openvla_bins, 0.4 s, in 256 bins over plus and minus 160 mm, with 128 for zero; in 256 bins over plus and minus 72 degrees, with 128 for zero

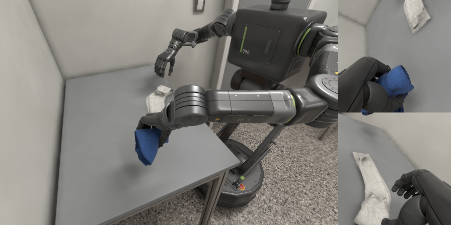R -17 -209 926, -15 89 43, -58 28 -77, 55, tips 15 12 124, 21 82 125, 4 82 125, -13 82 122, -28 85 110. L -45 94 531, -26 84 47, 49 54 -69, 16, tips 15 -32 124, 21 -63 125, 4 -63 125, -12 -58 122, -27 -60 110. Base. Camera 707, 0 -78 -62

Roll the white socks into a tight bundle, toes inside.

125 153 153 130 127 125 140 128 129 128 128 127 128 128 127 128 128 127 128 128 127 128 128 128 128 128 128 128 39 128 128 128 128 128 128 128 128 128 128 128 128 128 128 128 128 128 128
